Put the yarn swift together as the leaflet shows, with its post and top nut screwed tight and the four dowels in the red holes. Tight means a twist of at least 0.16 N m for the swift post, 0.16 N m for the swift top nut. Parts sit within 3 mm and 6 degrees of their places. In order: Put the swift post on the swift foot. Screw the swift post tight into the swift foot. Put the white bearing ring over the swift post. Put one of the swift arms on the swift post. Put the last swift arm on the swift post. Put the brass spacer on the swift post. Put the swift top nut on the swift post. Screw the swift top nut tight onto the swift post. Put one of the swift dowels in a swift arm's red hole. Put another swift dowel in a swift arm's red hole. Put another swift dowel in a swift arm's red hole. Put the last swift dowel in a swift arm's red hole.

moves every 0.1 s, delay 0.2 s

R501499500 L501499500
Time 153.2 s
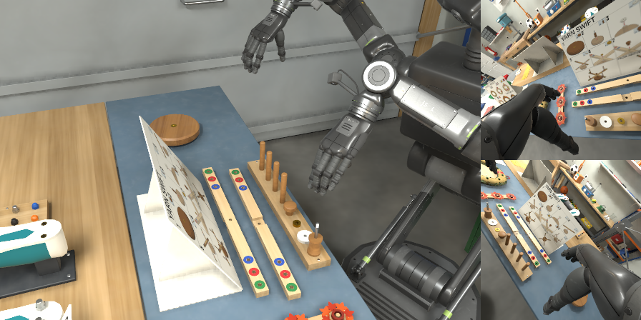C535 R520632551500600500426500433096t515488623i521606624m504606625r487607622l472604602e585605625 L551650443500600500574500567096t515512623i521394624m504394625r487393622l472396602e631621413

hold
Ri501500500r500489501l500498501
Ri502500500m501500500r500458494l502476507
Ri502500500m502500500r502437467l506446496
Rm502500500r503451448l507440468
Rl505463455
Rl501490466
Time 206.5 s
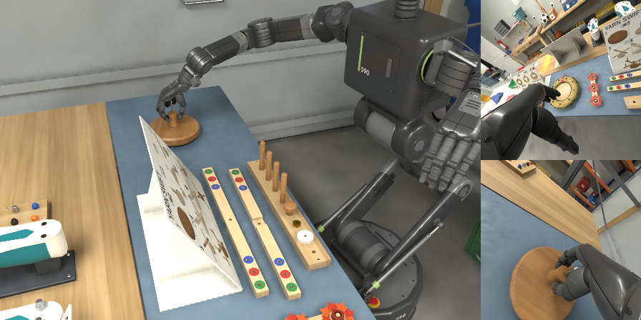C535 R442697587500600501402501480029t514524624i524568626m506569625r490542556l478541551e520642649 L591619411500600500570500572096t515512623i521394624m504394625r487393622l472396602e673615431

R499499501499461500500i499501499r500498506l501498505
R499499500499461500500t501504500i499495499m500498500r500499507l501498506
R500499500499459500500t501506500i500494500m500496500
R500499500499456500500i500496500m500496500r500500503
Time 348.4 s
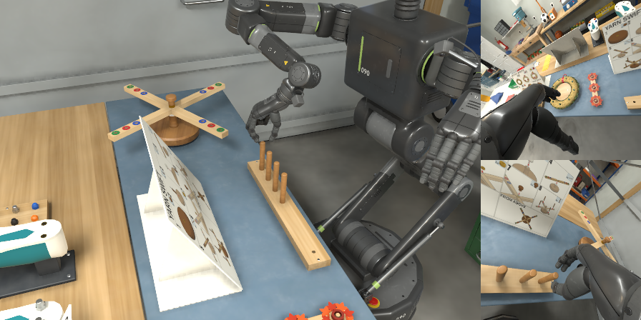C535 R518682529500600500400500508028t515525625i524568626m506569625r490540566l479539560e501609589 L591620410500600500570500572096t515512623i521394624m504394625r487393622l472396602e673615430

R500520501
R500510501
R500503501
hold
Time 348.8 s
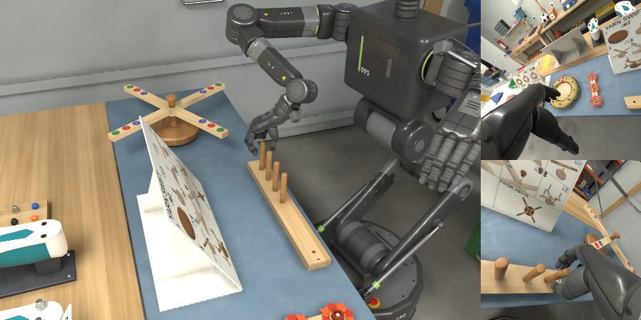C535 R517693529500600500400500507028t515525625i524568626m506569625r490540566l479539560e501617587 L591620410500600500570500572096t515512623i521394624m504394625r487393622l472396602e673615430

Rt500504500i500497500m500497500
Rt500507500i500494500m500495500
Rm500495500
Rt500506500i500494500m500495500
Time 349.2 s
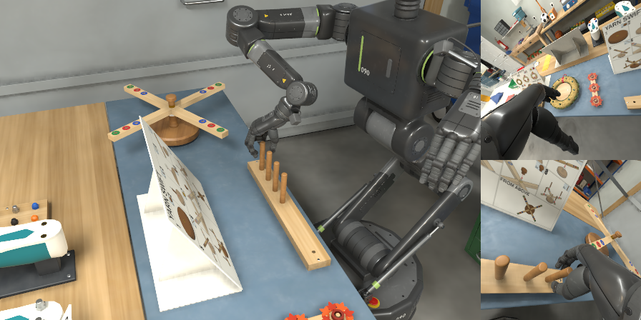C535 R517694529500600500400500507024t515528625i524566626m506567625r490540566l479539560e501617587 L591620410500600500570500572096t515512623i521394624m504394625r487393622l472396602e673615430

Rt500506500i500494500m500495500
Rt500506500i500494500m500495500
Rt500502500i500494500m500494500
Rt500505498i499498499m500498499r500500499l500500499
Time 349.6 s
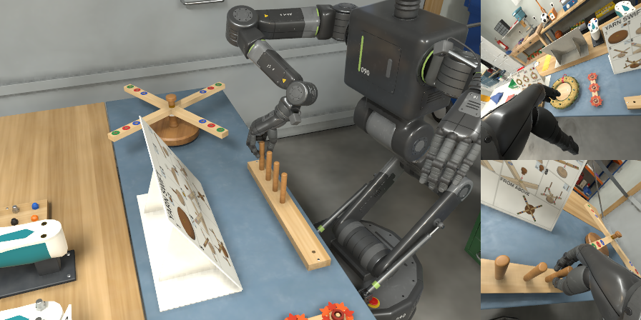C535 R517694529500600500400500507011t515534625i524559626m506561626r490540566l479539560e501617587 L591620410500600500570500572096t515512623i521394624m504394625r487393622l472396602e673615430

Rt501511496i499497498m500497498r500500498l500500498
Rt501516495i499496498m500496497r500500497l501500497
Rt501513496r500500497
Ri499494498m500494497r500500497l501501497
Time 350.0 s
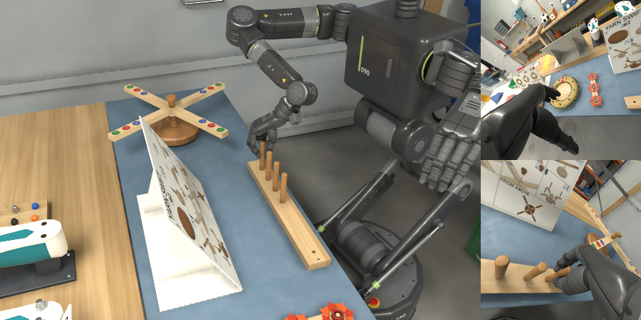C535 R517694529500600500400500507008t515536625i524558626m506560626r490540565l479539559e501617587 L591620410500600500570500572096t515512623i521394624m504394625r487393622l472396602e673615430

Rt501511496r500500497
Rr500500497l500500498
Ri498494498r500500497l500500498
hold
